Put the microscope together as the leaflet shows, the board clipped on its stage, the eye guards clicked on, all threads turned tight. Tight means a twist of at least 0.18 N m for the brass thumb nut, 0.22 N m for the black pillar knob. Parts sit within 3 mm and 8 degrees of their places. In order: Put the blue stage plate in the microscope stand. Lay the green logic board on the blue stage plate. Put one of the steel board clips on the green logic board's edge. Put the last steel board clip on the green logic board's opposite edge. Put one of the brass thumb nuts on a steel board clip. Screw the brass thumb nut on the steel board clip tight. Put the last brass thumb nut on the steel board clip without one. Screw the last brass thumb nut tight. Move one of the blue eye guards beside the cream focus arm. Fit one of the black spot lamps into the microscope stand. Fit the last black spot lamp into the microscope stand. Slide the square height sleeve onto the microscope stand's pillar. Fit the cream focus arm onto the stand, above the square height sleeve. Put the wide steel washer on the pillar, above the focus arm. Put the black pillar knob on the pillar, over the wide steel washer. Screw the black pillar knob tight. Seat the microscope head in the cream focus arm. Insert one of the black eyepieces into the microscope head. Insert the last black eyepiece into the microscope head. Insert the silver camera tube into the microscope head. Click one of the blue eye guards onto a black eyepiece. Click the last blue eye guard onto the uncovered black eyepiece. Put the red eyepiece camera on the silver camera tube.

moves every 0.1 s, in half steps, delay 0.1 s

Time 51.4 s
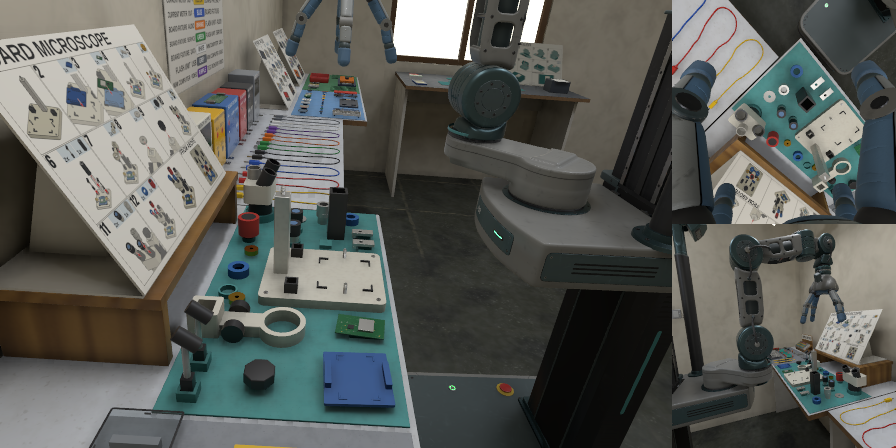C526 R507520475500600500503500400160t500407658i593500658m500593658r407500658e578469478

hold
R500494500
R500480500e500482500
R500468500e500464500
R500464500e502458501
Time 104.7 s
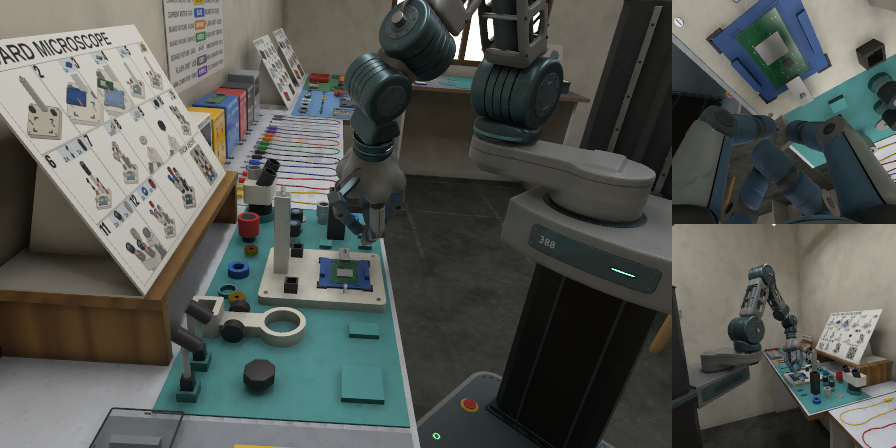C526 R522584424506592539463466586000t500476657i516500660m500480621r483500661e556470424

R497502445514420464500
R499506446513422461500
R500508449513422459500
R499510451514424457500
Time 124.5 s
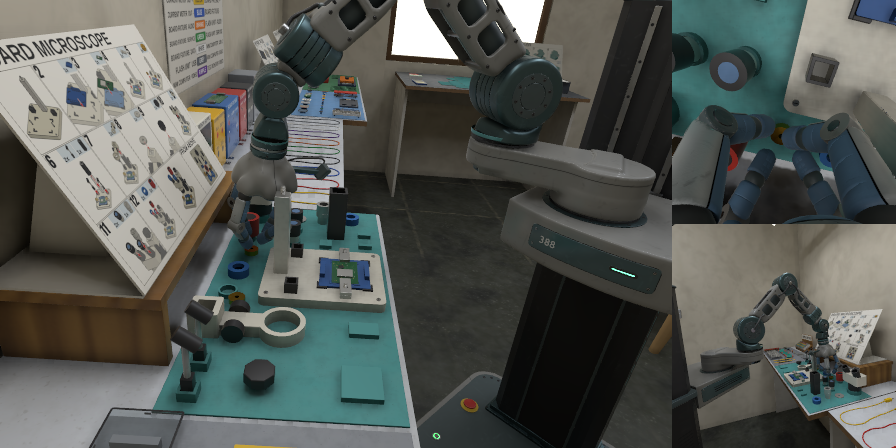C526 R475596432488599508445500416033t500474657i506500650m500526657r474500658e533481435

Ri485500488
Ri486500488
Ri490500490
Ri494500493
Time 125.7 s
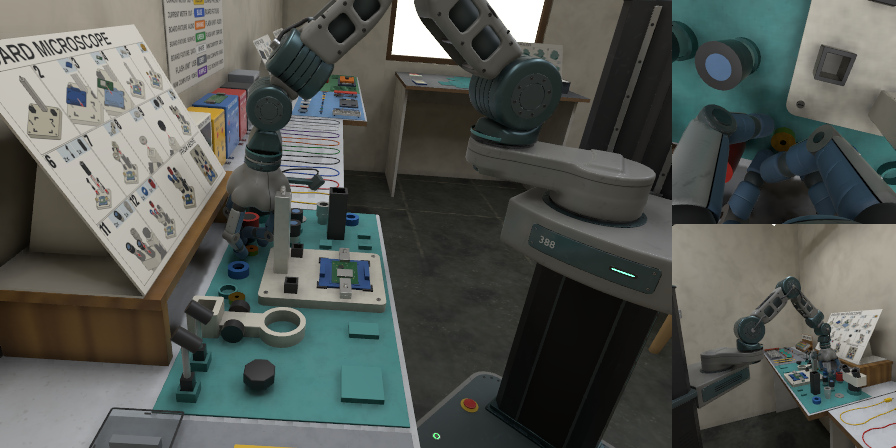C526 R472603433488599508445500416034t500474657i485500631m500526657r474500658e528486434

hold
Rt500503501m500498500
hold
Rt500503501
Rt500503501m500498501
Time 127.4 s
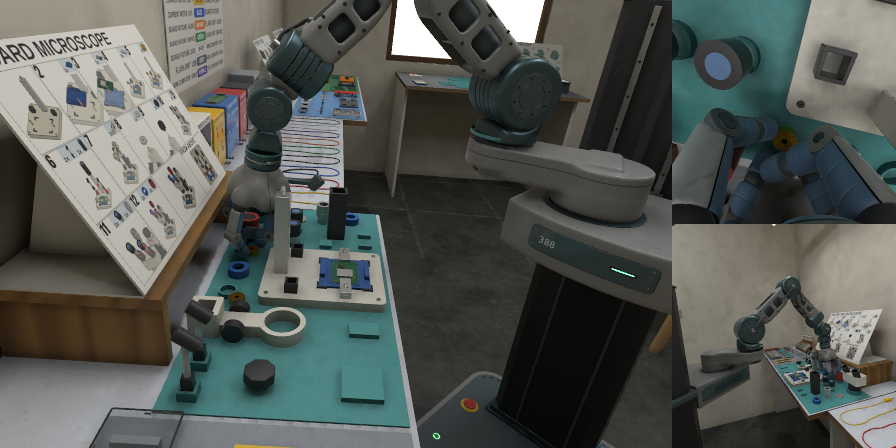C526 R473600432488599507446500416024t500478658i485500631m500521658r474500658e531483434

R507418500499478497500t500501500
R502400501499470497500t500502500
R501392503499464497500
R500390500500460496500
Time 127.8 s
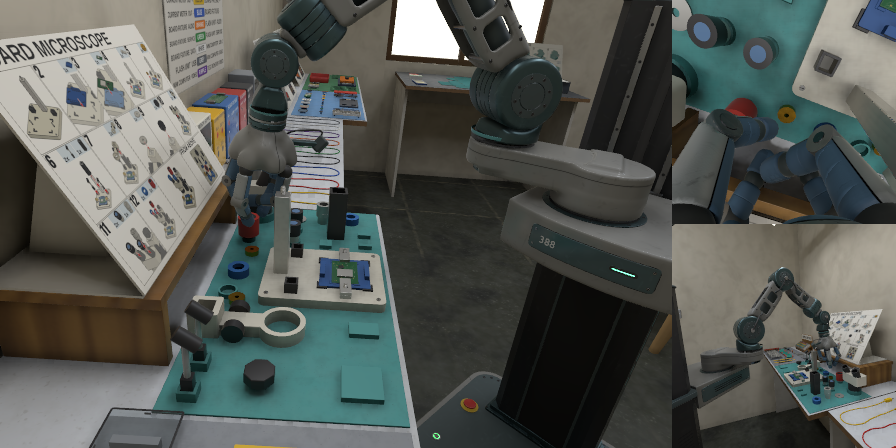C526 R474580432488599505464500407022t500480658i485500631m500520658r474500658e541474437

R497390501500458496500
R500390500499456497500
R509398501499456497500e539484520
R536450498499456497500
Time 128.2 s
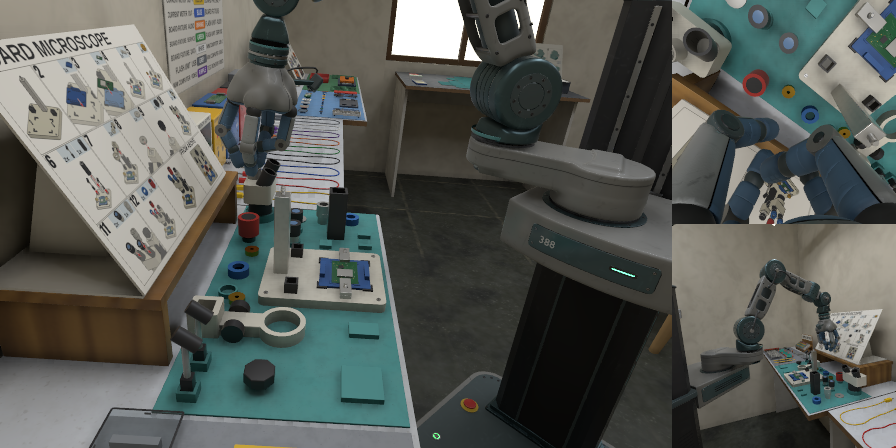C526 R475557432488599501495500400021t500480658i485500631m500520658r473500658e550469441

R565508496498454499500
R578552493500454500500
R580568494500454500500
R580576494498456499500
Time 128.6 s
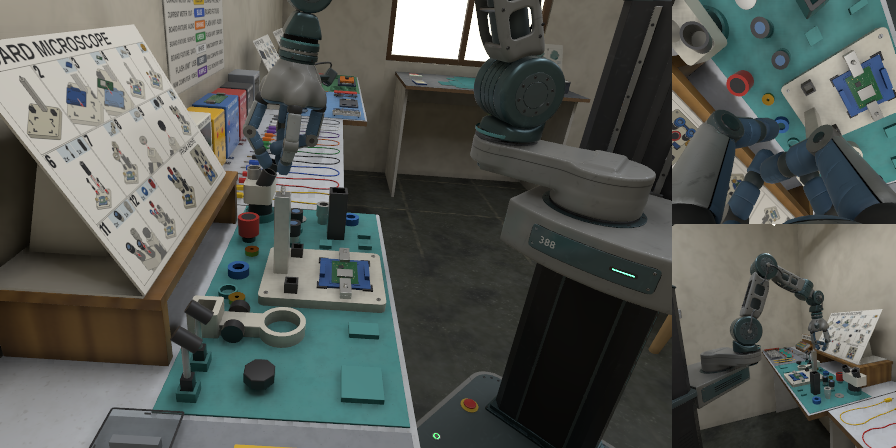C526 R490564431489599497528500404021t500480658i485500631m500520658r473500658e560466445

R579578495497458501500
R579576495499460502500
R577574494499462502500
R566568494499468502500
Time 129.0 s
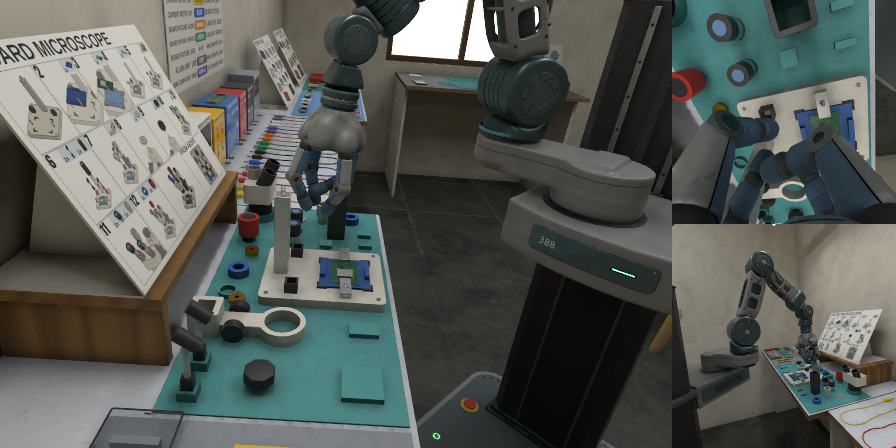C526 R506581429489599493556500417021t500480658i485500631m500520658r473500658e563466447

R550560497499474502500
R532548498499484502500
R514534499500492500500
R504518500
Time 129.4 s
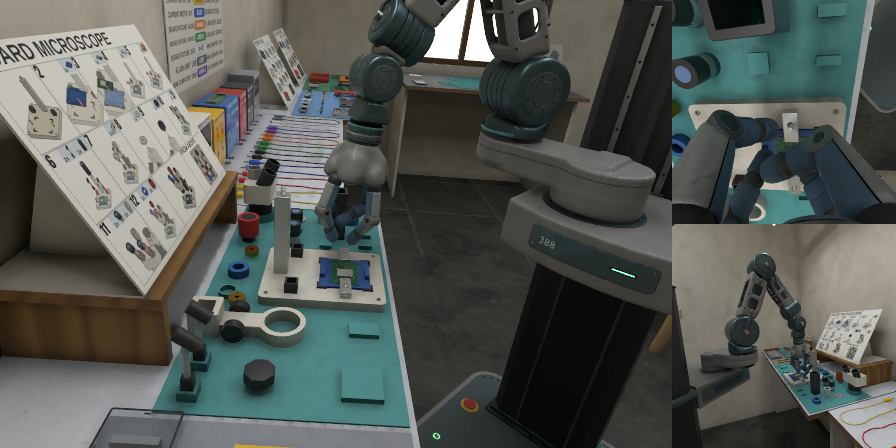C526 R514592429489599491566500425021t500480658i485500631m500520658r473500658e560467446

R500506500
hold
hold
R500482500
R497460501500504500500
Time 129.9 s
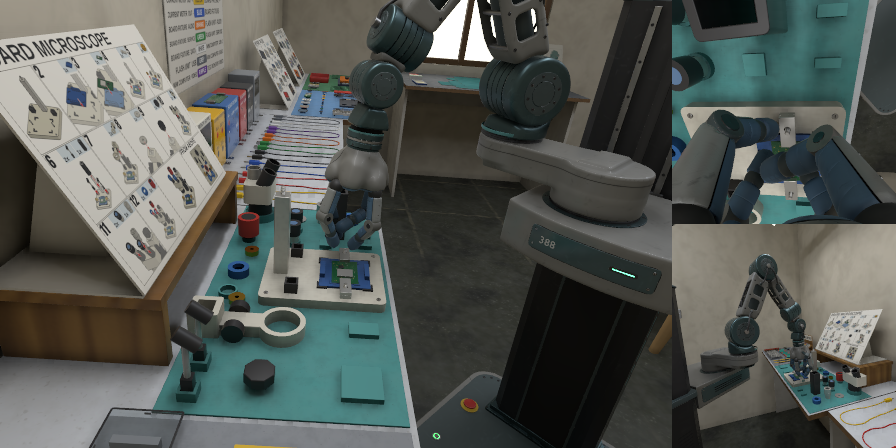C526 R514592429490599491567500425021t500480658i485500631m500520658r473500658e560467446

R487438502500518500500
R473426503501534498500
R450428506500546496500
R430436505500552496500
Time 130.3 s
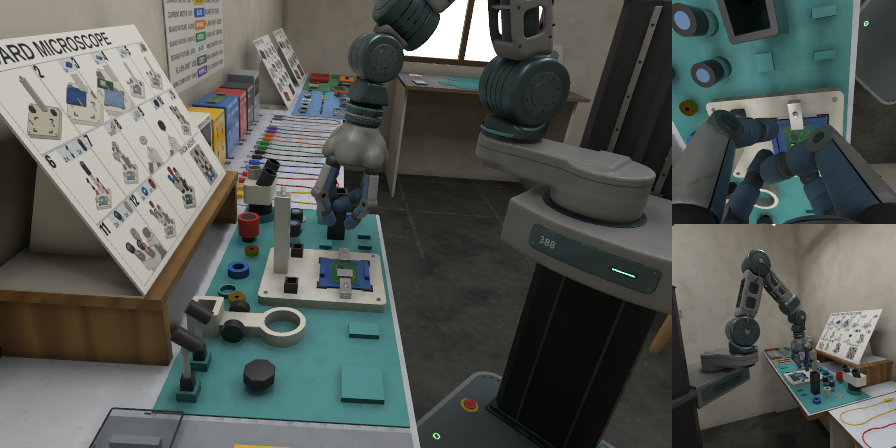C526 R510579429489599493553500415021t500480658i485500631m500520658r473500658e568464447

R415448506502556497500
R407460504501558498500
R404474502501560498500
R406490503502560501500
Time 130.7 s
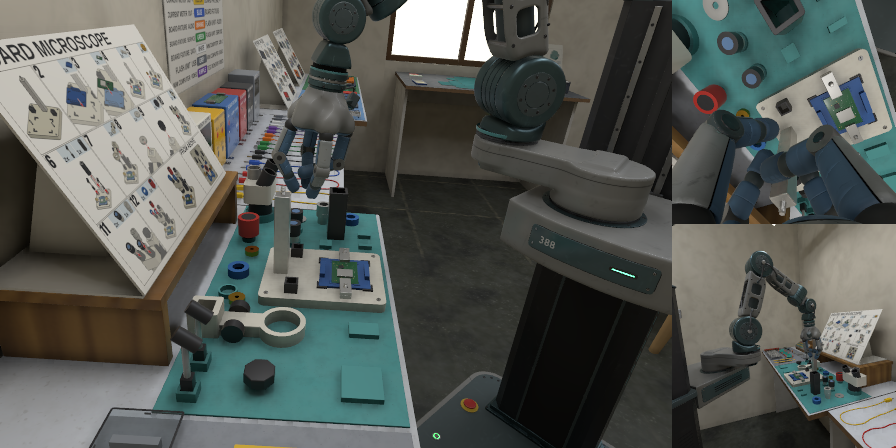C526 R492568431489599498514499401021t500480658i485500631m500520658r473500658e558466443

R420526502503560502500e430530477
R442560501502558504500
R468584502500554504500
R489590498500548504500
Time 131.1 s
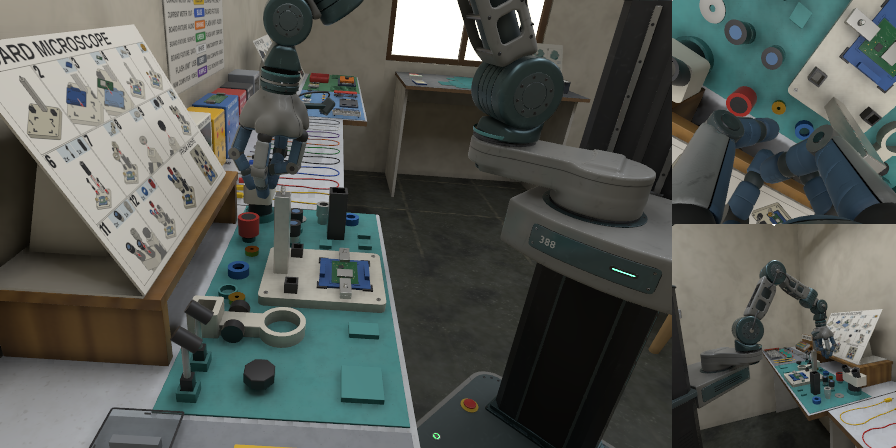C526 R477576431489599504471501404021t500480658i485500631m500520658r473500658e543473438

R500582500501540505500
R502568501502532504500
R497550501501518503500
R495532501
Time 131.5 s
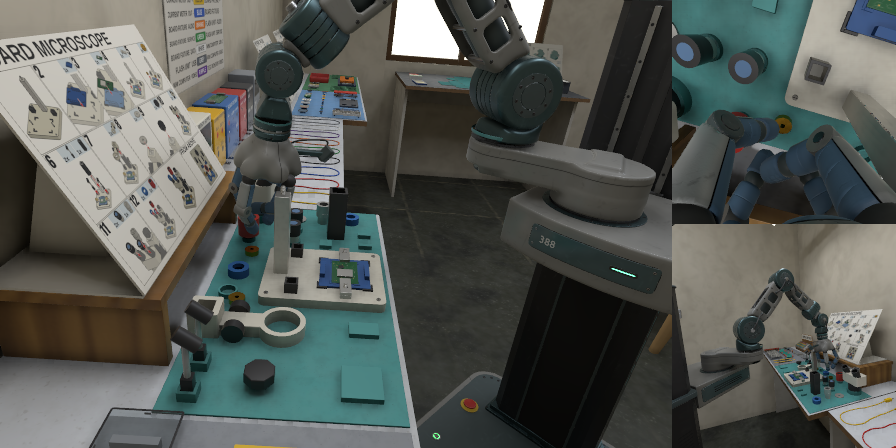C526 R476592432489599508446501416021t500480658i485500631m500520658r473500658e535479435

R496516502
hold
hold
hold
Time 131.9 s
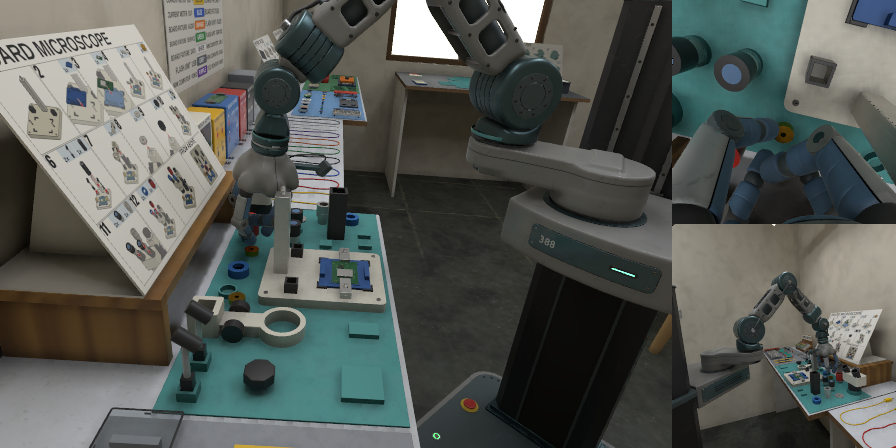C526 R475595432488599508445500416021t500480658i485500631m500520658r473500658e534480435

Rt500497499i504500504m500502500
hold
Rt500497499i504500504m500502500
Rt500496501i503500503m500502500
Rm500502500
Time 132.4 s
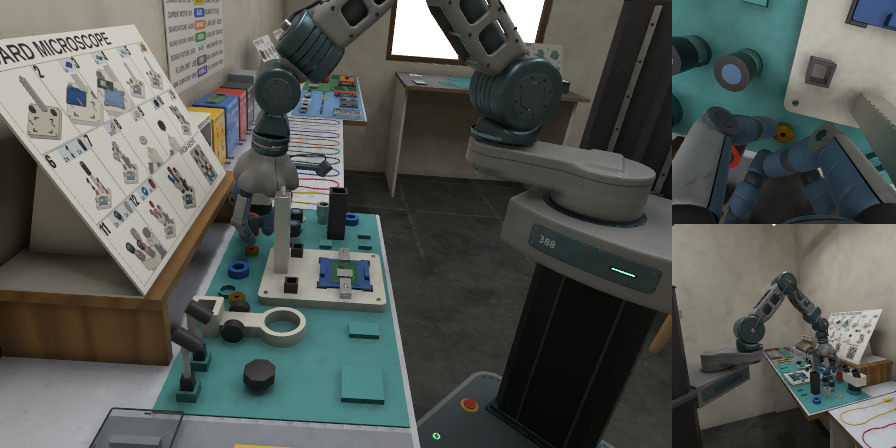C526 R476595432488599508445500416028t500475657i489500636m500523658r473500658e534480435

Ri501500502m500502500
Rt500499500m500502500
Ri501500502m500502500
Rm500502500
Ri501500502m500502500
Rm500502500
Ri501500502m500502500
R498502499m500502500
R493516500500500500500i501500502
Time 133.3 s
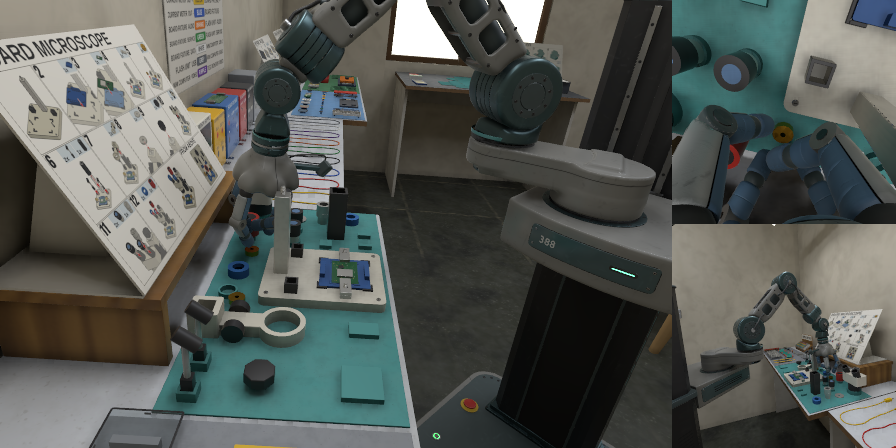C526 R475595432488599508445500416035t500474658i492500640m500528658r473500658e534480435

R487532502498500499500
R485538503i501500502m500500499
R486532504i501500502m500500499
R493518500i501500502
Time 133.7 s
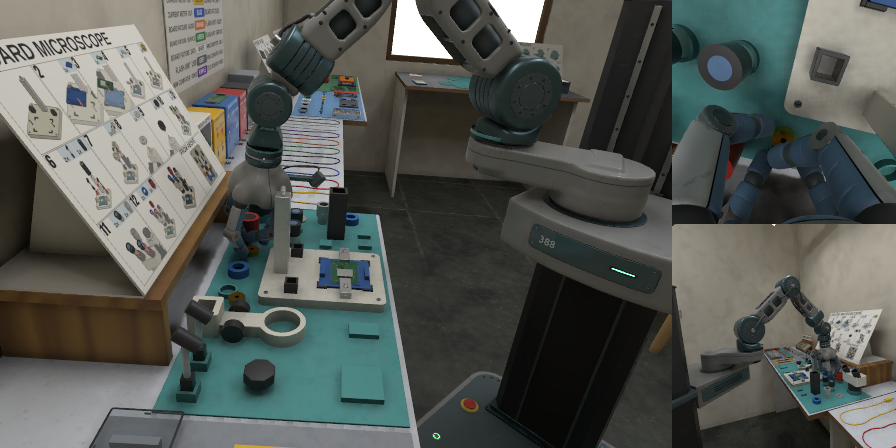C526 R473602432489599507445500416035t500474658i493500643m500528658r473500658e529485434

R497506501i501500502
Ri501500502
Ri501500501
Rt500503501m500498501
Rm500498500
Rt500503501m500498500
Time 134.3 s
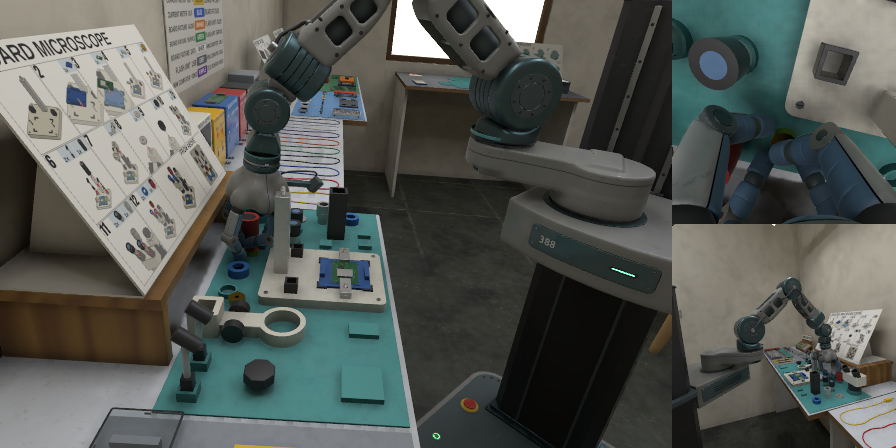C526 R472603433489599507445500416034t500475658i494500645m500527658r473500658e528485434

Rt500504500m500498500
Rt500505499m500498500
Rt500507498m500498500
Rt500508496m500498500
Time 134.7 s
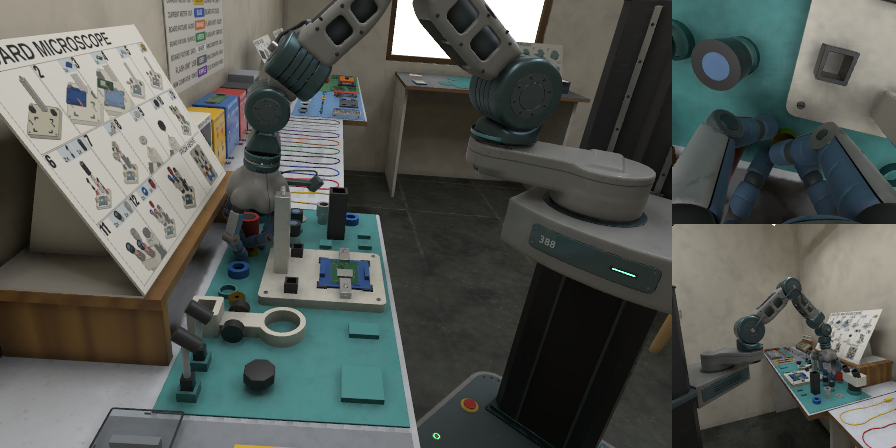C526 R472603433489599507445500416026t500480658i494500645m500525658r473500658e528485434

Rt500505497m500498500
Rt500501498
Rt500497500
Rt500495501m500498500
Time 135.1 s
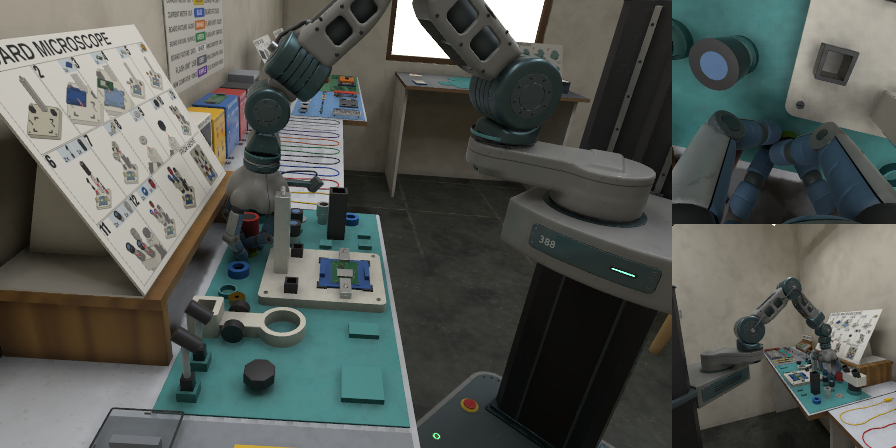C526 R472603432489599507445500416023t500482656i494500645m500525658r473500658e528485434

Rt500493503
Rt500497502m500498500
Rt500503501m500497500
Rt500503501
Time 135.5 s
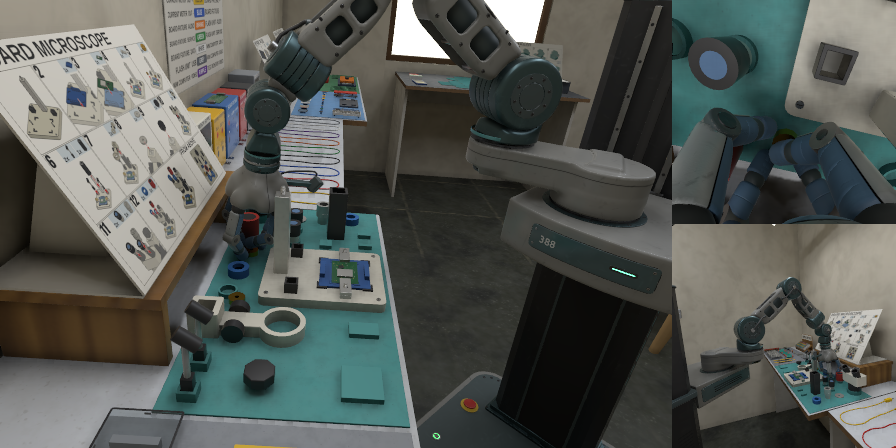C526 R472603432489599507445500416026t500478658i494500645m500523658r473500658e528485434

Rt500503501
Rt500503500m500498500
Rt500505499
Rt500507498
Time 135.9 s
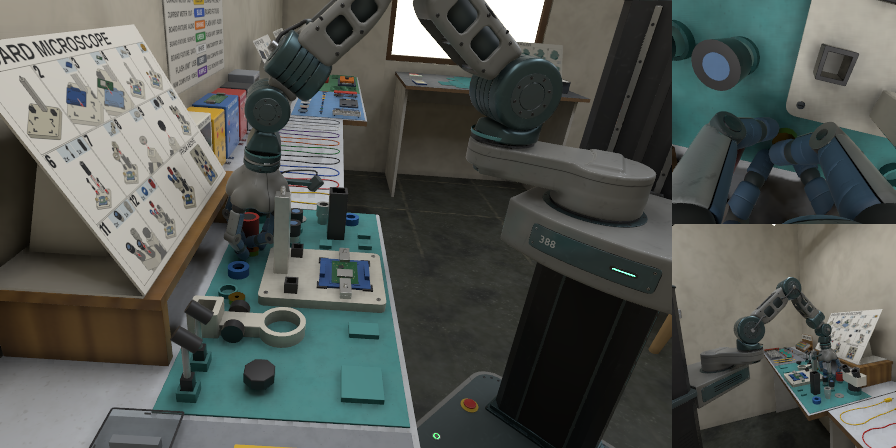C526 R472602433489599507445500416022t500481659i494500645m500522659r473500658e528485434

Rt500508497
Rt500509496
hold
hold
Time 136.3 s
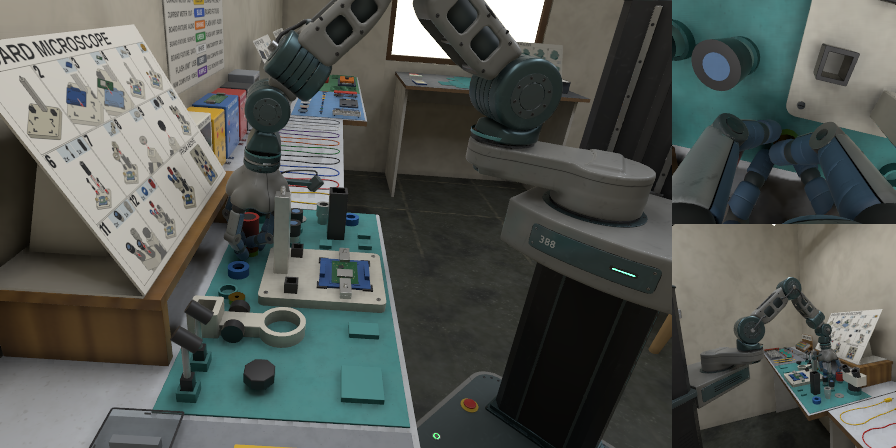C526 R472602433489599507445500416021t500484658i494500645m500523659r473500658e528485435

R499500497t500506497
hold
Rt500504497m500496499
R500500500
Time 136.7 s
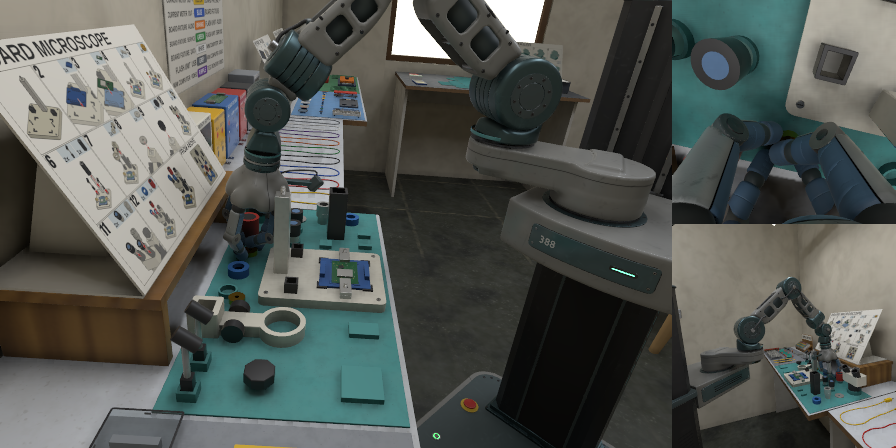C526 R472602433489599507445499416021t500485657i494500645m500525660r473500658e529485435

hold
hold
Rt500499501i496500496m500497500
hold
